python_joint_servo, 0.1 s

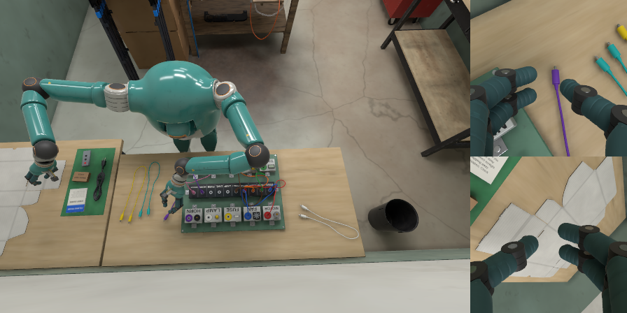R joints 138 123 -118 126 58 -93 69, 377 -583 1016, 22 -61 -76, 68 -46 57, 18, tips 0 -18 146, 12 17 147, -12 17 147. L joints 111 50 -89 121 48 -57 167, 503 -38 940, 55 -41 -73, -59 -81 0, 21, tips 0 19 146, 12 -19 147, -12 -19 147. Torso joints 435. Base. Camera 678 262 1951, -38 0 -93, 2 100 -1
right.servo_j([2.404, 2.146, -2.056, 2.195, 1.020, -1.620, 1.199])
right.gripper.move(0.018)
right.move_thumb(0.000, -0.018, 0.146)
right.move_index(0.012, 0.017, 0.147)
right.move_middle(-0.012, 0.017, 0.147)
left.servo_j([1.930, 0.866, -1.556, 2.115, 0.831, -0.994, 2.918])
left.gripper.move(0.021)
left.move_thumb(0.000, 0.019, 0.146)
left.move_index(0.012, -0.019, 0.147)
left.move_middle(-0.012, -0.019, 0.147)
torso.move(0.435)
base.move(0.000, 0.000, 0.000)

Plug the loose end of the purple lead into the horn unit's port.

right.servo_j([2.406, 2.148, -2.053, 2.195, 1.020, -1.622, 1.197])
right.gripper.move(0.019)
right.move_middle(-0.012, 0.018, 0.147)
left.servo_j([1.786, 0.739, -1.514, 2.091, 0.547, -1.177, 2.783])
